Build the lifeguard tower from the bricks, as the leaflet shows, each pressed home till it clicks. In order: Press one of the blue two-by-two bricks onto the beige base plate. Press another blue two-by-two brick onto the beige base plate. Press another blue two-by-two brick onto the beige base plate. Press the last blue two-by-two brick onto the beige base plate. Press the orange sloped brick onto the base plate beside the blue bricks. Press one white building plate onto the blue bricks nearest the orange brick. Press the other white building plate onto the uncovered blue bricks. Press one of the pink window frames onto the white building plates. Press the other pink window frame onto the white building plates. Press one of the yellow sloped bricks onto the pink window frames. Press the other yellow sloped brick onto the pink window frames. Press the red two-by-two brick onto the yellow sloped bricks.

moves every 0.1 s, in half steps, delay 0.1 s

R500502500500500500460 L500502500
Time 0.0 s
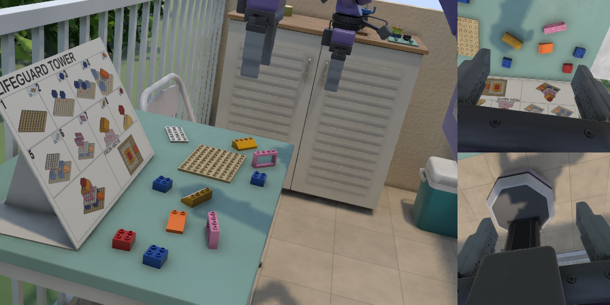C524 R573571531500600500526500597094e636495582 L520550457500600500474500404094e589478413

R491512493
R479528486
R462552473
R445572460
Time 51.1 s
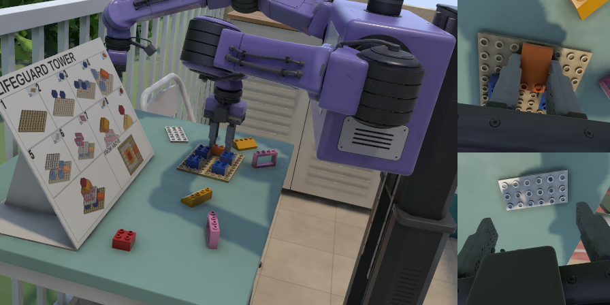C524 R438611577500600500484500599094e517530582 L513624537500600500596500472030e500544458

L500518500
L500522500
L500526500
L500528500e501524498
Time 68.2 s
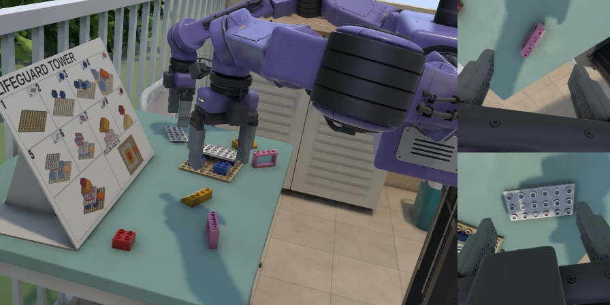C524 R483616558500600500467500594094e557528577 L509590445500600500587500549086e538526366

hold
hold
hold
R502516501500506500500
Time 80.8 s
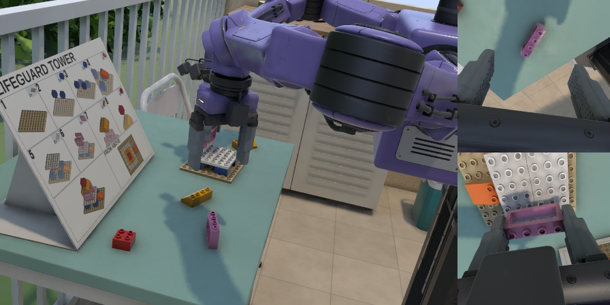C524 R505610521501600500469501405063e559529580 L509591445500600500587500549086e538526366

hold
hold
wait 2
R502506501
R502510501500498500500
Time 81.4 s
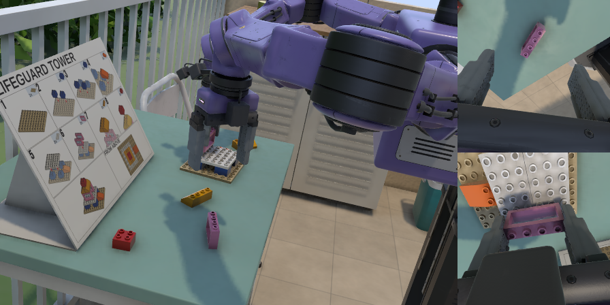C524 R504612521500600501469500405063e558531580 L509591445500600500587500549086e538526366

R502512501
R500514500
R500514500
R500514500
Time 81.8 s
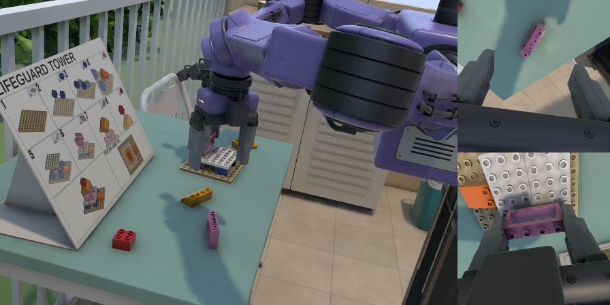C524 R505613521500600501470500405063e558531580 L509591445500600500587500549086e538526366

R500514500
R500514500
R500518500
R500522500
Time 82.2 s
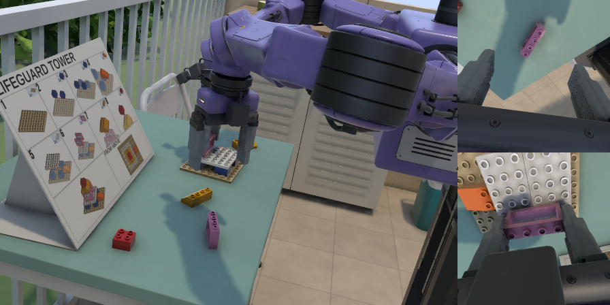C524 R505614521500600501470500405063e558532579 L509590445500600500587500549086e538526366

R500524500
R500526500
R500530500
R500534500
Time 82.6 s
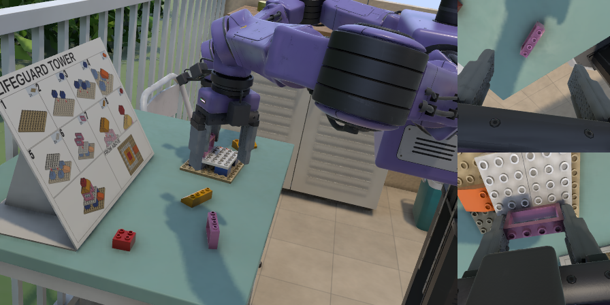C524 R505615521499600500470500405063e558532579 L510590445500600500587500549086e538526366

R498504499
hold
hold
R500504500
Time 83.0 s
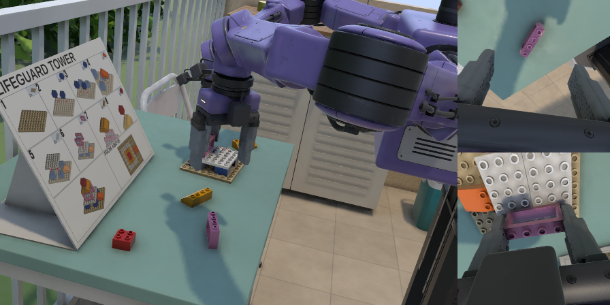C524 R504615521500600500470500405063e558532579 L509591445500600500587500549086e538526366

hold
hold
R502504501500500500523
hold
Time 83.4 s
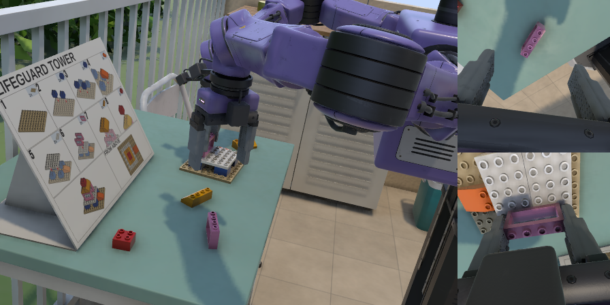C524 R504615521500600500470500405063e558532579 L509590445500600500587500549086e538526366

hold
hold
hold
hold
R499482502 L501520498500484500500
